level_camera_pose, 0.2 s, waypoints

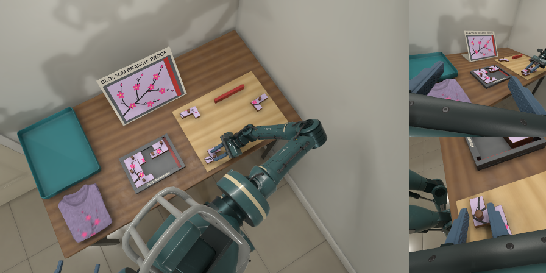R 47 1295 372, -72 63 -29, -38 -1 92, 32. L -423 1063 -81, 9 8 99, 99 11 -10, 110. Base. Camera 1349, 0 94 34, 100 0 0
R512824343428563471462499592032 L394766230509508599599511490110 B500500500

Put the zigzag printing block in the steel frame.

R511827343427562471463500593032
